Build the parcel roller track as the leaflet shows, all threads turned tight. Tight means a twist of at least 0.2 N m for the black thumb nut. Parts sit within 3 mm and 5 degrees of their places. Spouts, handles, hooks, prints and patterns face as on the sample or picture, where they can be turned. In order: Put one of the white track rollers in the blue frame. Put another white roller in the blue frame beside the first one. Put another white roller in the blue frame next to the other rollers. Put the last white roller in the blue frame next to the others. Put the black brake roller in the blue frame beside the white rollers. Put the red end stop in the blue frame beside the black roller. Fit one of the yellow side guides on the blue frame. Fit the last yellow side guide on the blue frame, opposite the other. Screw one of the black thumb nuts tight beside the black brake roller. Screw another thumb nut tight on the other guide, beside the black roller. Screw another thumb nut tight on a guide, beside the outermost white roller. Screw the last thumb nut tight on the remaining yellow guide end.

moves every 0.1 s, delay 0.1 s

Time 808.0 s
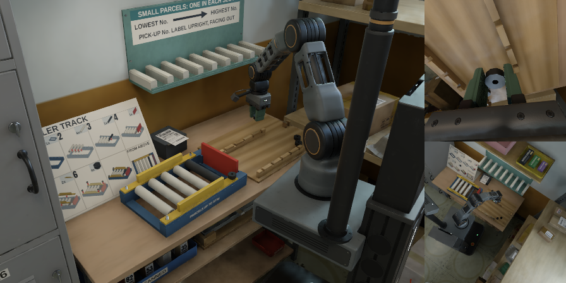C531 R544682601501600501444500583028e568580538

R452500469500461501500
R451500469500461501500
R451500469500461500500
R451500469500461500500
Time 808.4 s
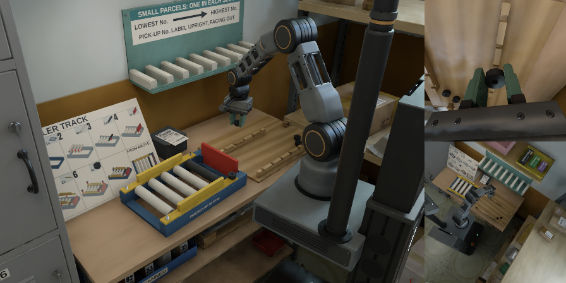C531 R524682588500600501408500539028e560578532

R451500469499461500500
R452500469499460500500
R452501470500461501500
R454502471500463501500
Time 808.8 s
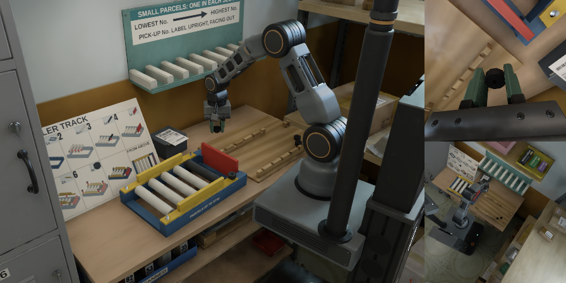C531 R503682575501600501401501483028e551579527

R458503473500466500500
R464507478499471500500
R470512482499476501500
R478519487500482501500
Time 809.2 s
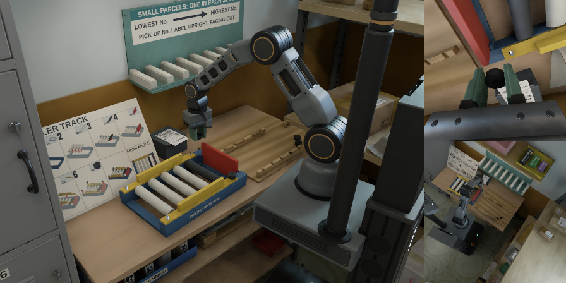C531 R486684565500600501420501440028e542583524

R485523490500488500500
R492521495500494500500
R497515498
R500507500
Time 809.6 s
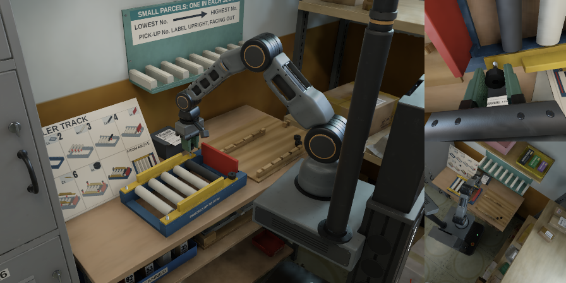C531 R481692561500600501430501429028e536588524

R501502500500500500500
hold
hold
R500502500
R500505500500499500500
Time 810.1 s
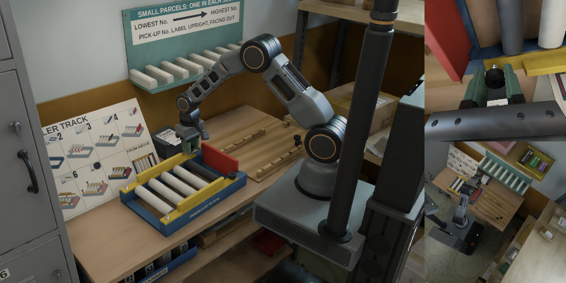C531 R481694561500600501430500429028e535589524

R500507500
R500506500
R500506500
R500506500
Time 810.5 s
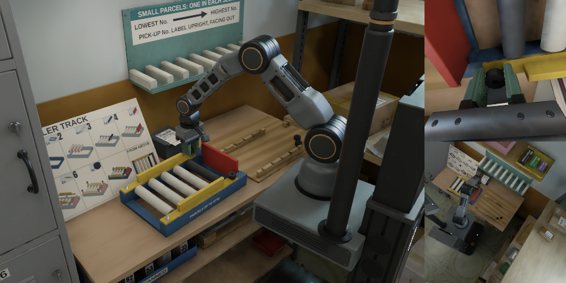C531 R481696561500600501431500428028e534590525

hold
R500502500
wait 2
R500502500500523500500
R500502500500545500500
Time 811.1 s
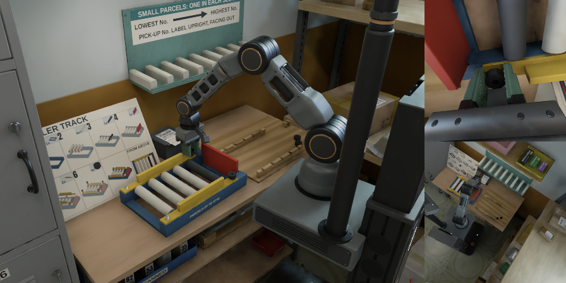C531 R481697561500600501431500428028e534591525

R500502500500556500500
R500502501500558500500
R500502501500558500500
R500502501500558500500
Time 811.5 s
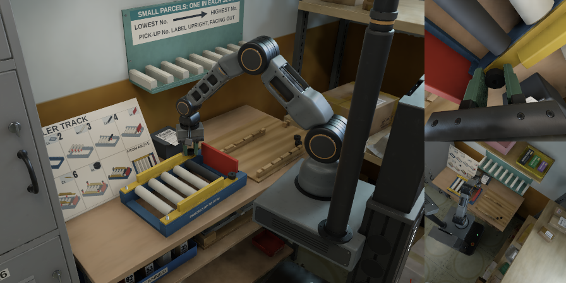C531 R481697561500600500400500491028e534591525

R501502500500558500500
R501502500500558500500
R501501500500558500500
R501501500500558500500
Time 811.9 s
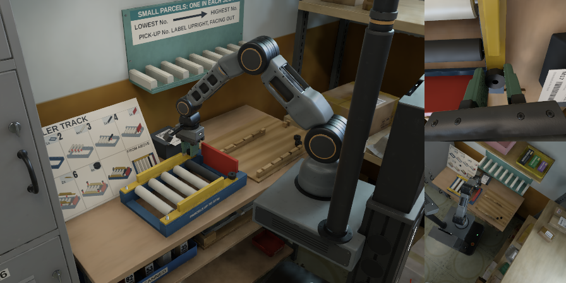C531 R481697561500600500426500567028e534591525

R501501500500558500500
R501501500500558500500
R501501500500558500500
R501501500500557500500
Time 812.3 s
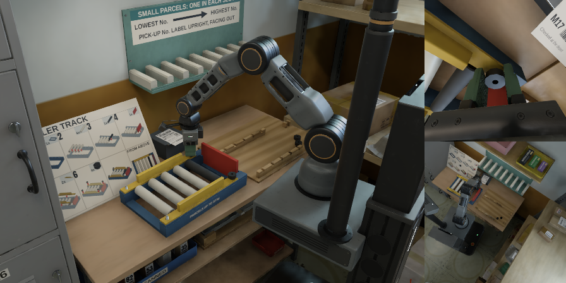C531 R481697561500600500499500600028e534591525

R501501500500557500500
R501501500500558500500
R501501500500558500500
R501501500500557500500
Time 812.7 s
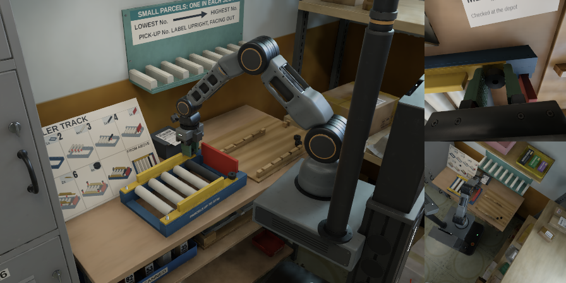C531 R481697561500600501573500569028e534591525

R501501499500557500500
R501501499500557500500
R501501499500557500500
R501501499500557500500
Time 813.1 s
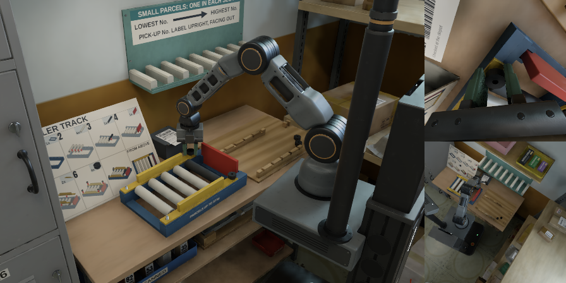C531 R481697561500600501600500494028e534591525

R500501499500557500500
R500500499500557500500
R500500500500557500500
R500500500500558500500
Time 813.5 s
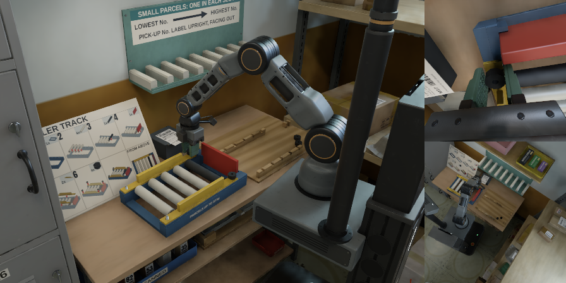C531 R481697561500600501563501423028e534591525

R500500500500558500500
R500500500500555500510
R500500500500541500508
R500500500500525500500
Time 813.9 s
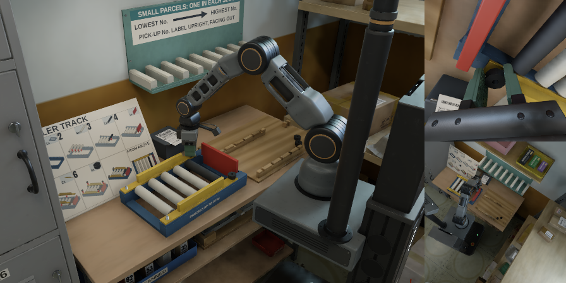C531 R481697561500600501487501401028e534591525

R500500500500511500500
R500500500500504500500
hold
hold
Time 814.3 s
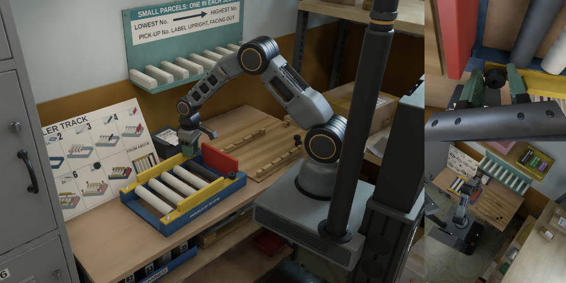C531 R481697561500600500464501407036e534591525

hold
hold
R500500500500478500500
R500500500500456500500
R500500500500445500500
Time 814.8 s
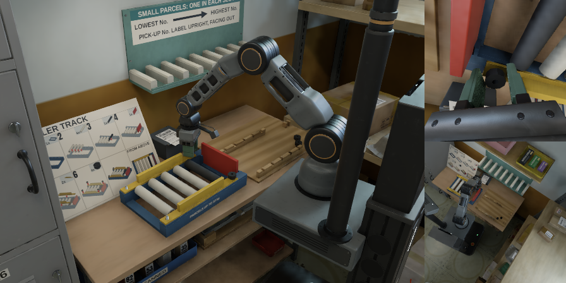C531 R481697561500600501484501401036e534591525

R500500500500445500500
R500500500500445500500
R500500500500445500500
R500500500500444500500
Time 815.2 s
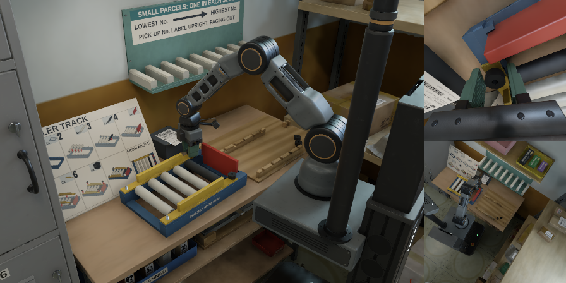C531 R481697561500600501559501419036e534591525

R500500500500444500500
R500500500500445500500
R500499500500445500500
R500499500500445500500
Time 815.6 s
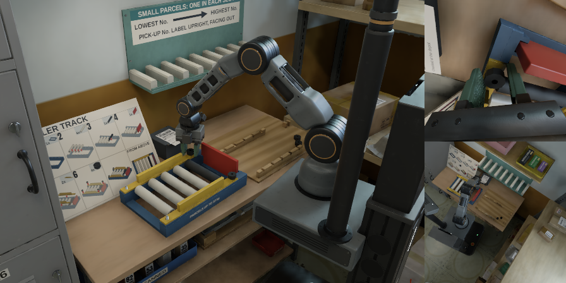C531 R481698561500600501599500486036e534591525

R500500500500445500500
R500500501500445500500
R500500501500445500500
R500500500500445500500
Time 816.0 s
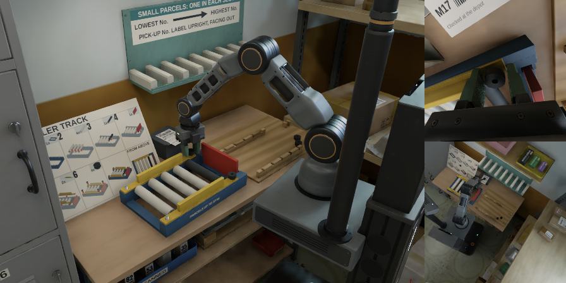C531 R481697561499600501580500561036e534591525

R500500500500445499500
R500500500500445499500
R500500500500445500500
R500500499500445500500
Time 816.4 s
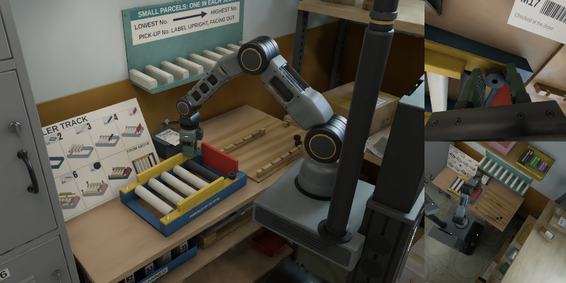C531 R481697561500600500513500599036e534591525

R500500500500444500500
R500500500500444500500
R500500500500445500500
R500500500500445500500
